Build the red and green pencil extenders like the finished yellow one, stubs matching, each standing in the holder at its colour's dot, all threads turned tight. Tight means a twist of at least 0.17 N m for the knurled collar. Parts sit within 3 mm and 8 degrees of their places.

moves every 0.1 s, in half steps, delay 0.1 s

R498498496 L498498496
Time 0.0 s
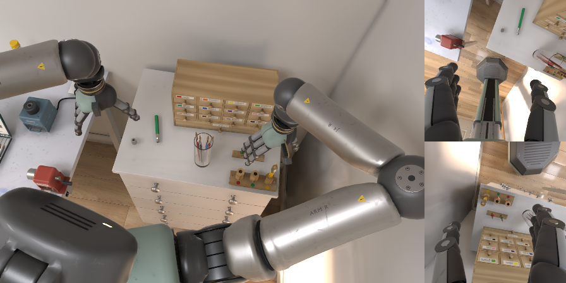C562 R552717358499600500402499482126t500425645i523574647m500574647r477574647e581620293 L438695367499600499598501518126t500576645i523426647m500426647r477426647e381607318

Li500498499r500498499
Li500490495r500490495
Li500486493r500486493
Li500480489r500480489
Li500485491r500485491
Li500487491r500487491
Li500491492r500491492
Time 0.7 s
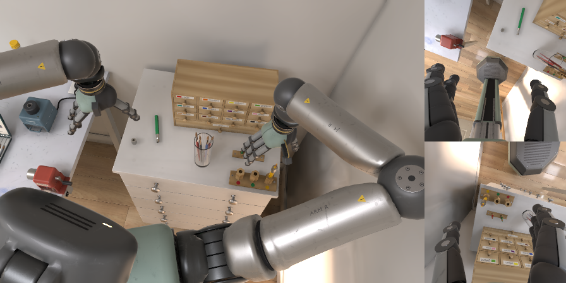C562 R552717358499600500402499482126t500425645i523574647m500574647r477574647e581620293 L438695367499600499598501518126t500576645i523407637m500426647r477407637e382607318

hold
hold
Ri500503499r500503499
Ri500511495r500511495 Li500499500r500499500
Ri500517491r500517491 Li500500501r500500501
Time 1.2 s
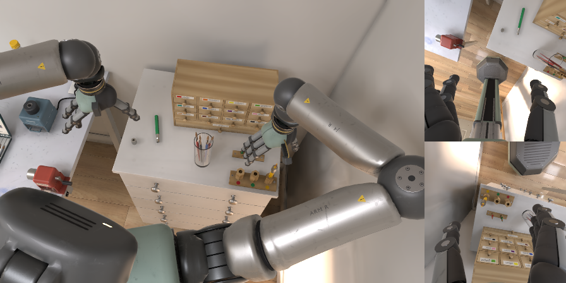C562 R552717358499600500402499482126t500425645i523574647m500574647r477574647e581620293 L438695367499600499598501517126t500576645i523398629m500426647r477398629e382607318

Ri500521487r500521487 Li500500501r500500501
Ri500517489r500517489
Ri500512492r500512492
Ri500508494r500508494 Li500499499r500499499
hold
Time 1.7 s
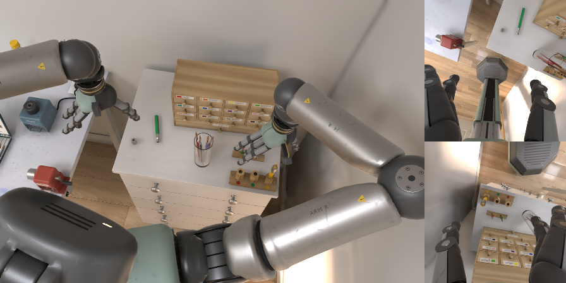C562 R552717358499600500402499482126t500424645i523599632m500574647r477599632e581620293 L438695367499600499598501517126t500576645i523399630m500426647r477399630e382607318

hold
R499490498t500504500m500496500
R499476498t500507500m500493500
R497458497t500510500m500490500
R497440497t500511500m500490500
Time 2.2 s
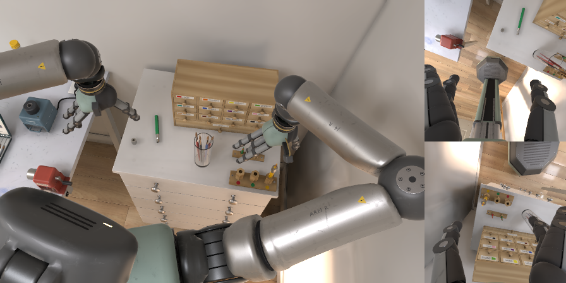C562 R552713358499600500402499482121t500429645i523603629m500568647r477603629e581619293 L438695367499600499598501517126t500576645i523399630m500426647r477399630e382607318

R498438496t500509500m500490500e475462487
R498452496t500508499m500490499e467456488
R499470498t500506499m500489499e474466494
R499488498t500506500m500489500
Rt500507500m500489499
